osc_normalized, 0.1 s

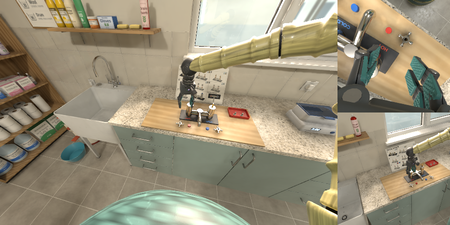R 718 -1 177, 0 -1 -100, -21 98 -1, 62. Base. Camera 132 13 613, 74 12 -66, 16 -99 0

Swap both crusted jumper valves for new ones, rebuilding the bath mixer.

[-0.061, 0.032, -0.128, -0.002, -0.005, 0.148, -0.11, 0.000, 0.000, 0.000]
